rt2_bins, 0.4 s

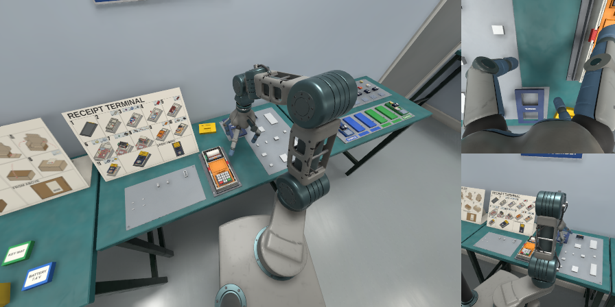R 524 78 74, -1 1 -100, 43 90 1, 105, tips 0 -62 157, 123 0 139, 0 63 158, -123 0 139. Base. Camera 13 158 637, 59 -4 -81, -6 -100 0

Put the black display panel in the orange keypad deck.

0 165 111 128 130 130 91 113 128 132 128 129 128 126 128 123 128 127 128 127 128 128 128
